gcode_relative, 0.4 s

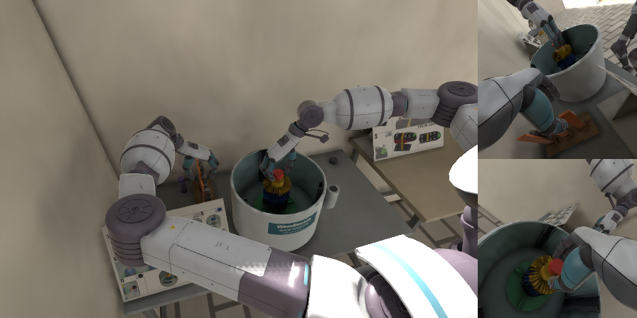R 653 150 288, 2 -1 -100, -11 99 -1, 48, tips 22 24 153, 34 92 155, 9 92 154. L 757 436 261, -1 1 -100, 2 100 1, 58, tips 22 -19 153, 33 -97 155, 9 -97 154. Base. Camera -14 474 1021, 72 -18 -67, -27 -96 -3

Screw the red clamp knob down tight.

T1 G91 G1 X-0.9 Y0.3 Z-0.5 A0.0 B0.3 C39.4 S47.6
